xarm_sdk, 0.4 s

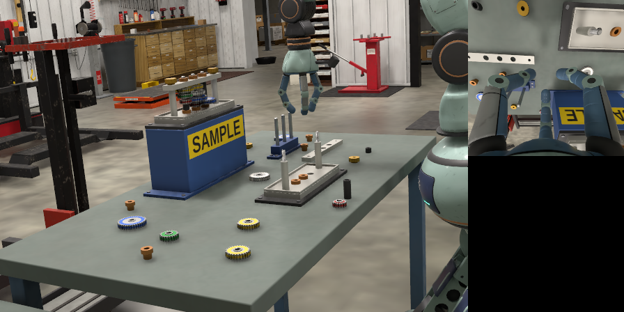R 339 -150 153, 0 2 -100, 79 62 1, 40, tips 0 -28 147, 24 14 146, -24 14 147. Base. Camera 314 1521 438, 12 -96 -23, -99 -11 -8
arm.set_servo_cartesian([339.0, -150.2, 152.9, 179.3, -0.7, 128.2])
arm.set_gripper_position(237)
arm.move_thumb(0.0, -27.6, 147.0)
arm.move_index(24.4, 13.5, 146.2)
arm.move_middle(-24.3, 13.6, 146.9)
base.move(0.0, 0.0, 0.0)

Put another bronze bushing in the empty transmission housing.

arm.set_servo_cartesian([335.1, -270.5, 137.2, 179.9, 0.0, 127.3])
arm.set_gripper_position(238)
arm.move_index(24.5, 14.1, 146.3)
arm.move_middle(-24.2, 13.5, 146.9)
base.move(-0.3, -0.1, 0.0)
